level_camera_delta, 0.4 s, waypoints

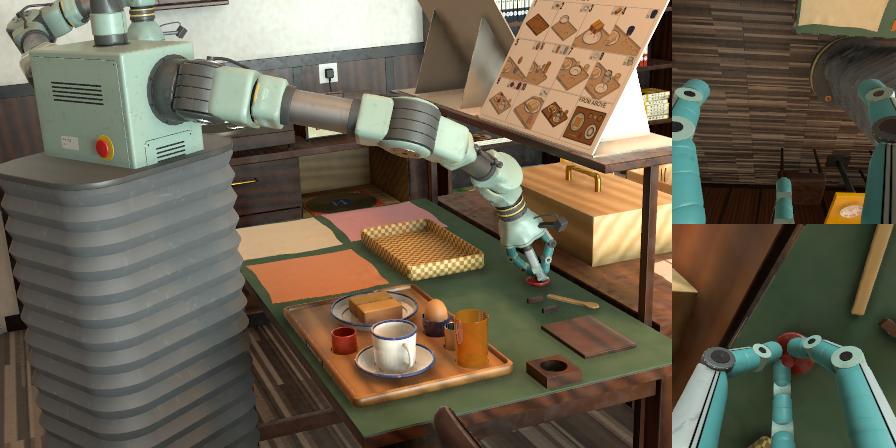R 372 674 1748, 38 91 17, -83 42 -37, 10, tips 0 -11 144, 13 5 145, -13 5 145. L -471 313 2230, 0 100 0, 79 0 -62, 142, tips 0 82 147, 71 -41 147, -71 -41 147. Base. Camera 702, -2 30 95, 100 6 0

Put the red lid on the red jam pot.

R496488498500500500490t500500500i494499498m506499498 L500500500 B500500500
